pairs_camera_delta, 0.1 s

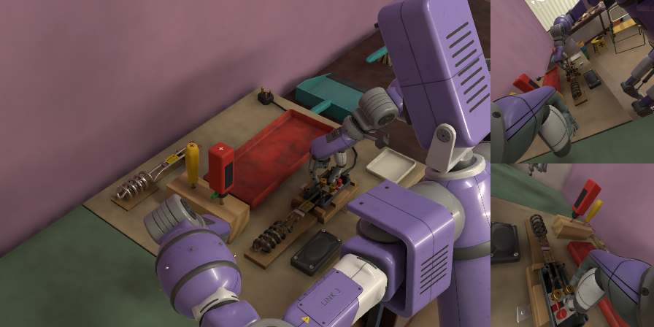R 188 36 1556, -2 77 64, -100 1 -5, 10, tips 15 29 124, 15 64 125, 7 44 67, -10 41 61. L -60 191 1241, -2 77 64, -49 55 -68, 0, tips 21 -44 80, 17 -46 124, 6 -44 75, -10 -40 66. Base. Camera 1926, 2 -77 -64

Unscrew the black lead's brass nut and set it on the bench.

R: position x=-1 y=+0 z=+1 rotation rx=+0.0 ry=+0.8 rz=+0.6 grip=-1 thumb thumb_x=+0 thumb_y=+1 thumb_z=+0 index index_x=+0 index_y=+0 index_z=+0 middle middle_x=+0 middle_y=+0 middle_z=+2 ring ring_x=+0 ring_y=+0 ring_z=+0 | L: position x=+0 y=+0 z=+0 rotation rx=+0.0 ry=+0.1 rz=+0.0 thumb thumb_x=+0 thumb_y=+0 thumb_z=-1 index index_x=-1 index_y=-1 index_z=+1 middle middle_x=+0 middle_y=+0 middle_z=+1 ring ring_x=+0 ring_y=+0 ring_z=+1
